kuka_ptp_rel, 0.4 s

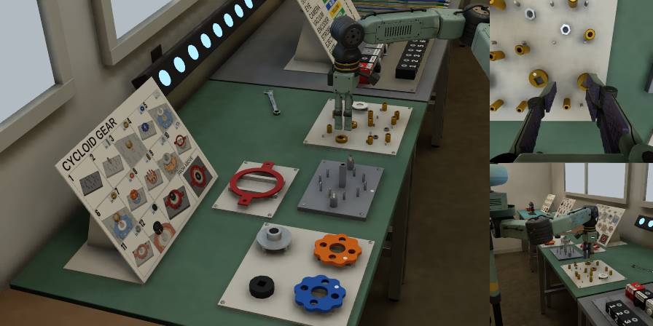R joints 92 95 -83 113 97 -94 38, 594 -257 53, 0 0 -100, 28 96 -1, 45. Torso joints 568. Base. Camera 679 1383 912, 10 -85 -52, -99 -8 -6

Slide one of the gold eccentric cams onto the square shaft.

PTP_REL {A1 -0.38, A2 -0.03, A3 -0.03, A4 0.13, A5 -0.03, A6 0.02, A7 0.50}
